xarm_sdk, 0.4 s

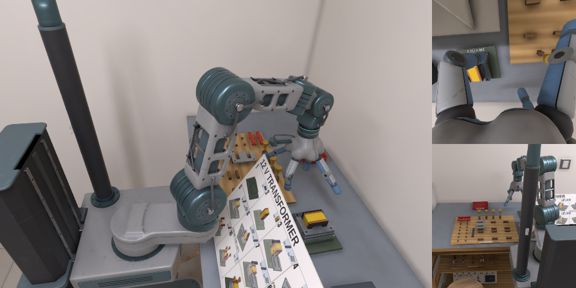R 550 97 155, 1 -3 -100, 76 65 -2, 100, tips 0 -60 158, 124 0 138, 0 60 157, -124 0 138. Base. Camera 186 -508 764, 13 79 -60, 99 -15 2
arm.set_servo_cartesian([549.7, 97.1, 154.8, -179.1, 1.6, 130.7])
arm.set_gripper_position(532)
arm.move_thumb(0.0, -59.7, 157.5)
arm.move_index(123.9, 0.0, 138.2)
arm.move_middle(0.0, 59.7, 157.2)
arm.move_ring(-123.9, 0.0, 138.3)
base.move(0.0, 0.0, 0.0)

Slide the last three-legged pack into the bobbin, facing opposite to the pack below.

arm.set_servo_cartesian([520.6, 169.8, 165.0, -180.5, 0.3, 169.6])
arm.set_gripper_position(536)
arm.move_thumb(0.0, -59.9, 157.5)
arm.move_index(123.9, 0.0, 138.4)
arm.move_middle(0.0, 60.5, 157.2)
arm.move_ring(-123.4, 0.0, 138.6)
base.move(0.1, 0.0, 0.0)
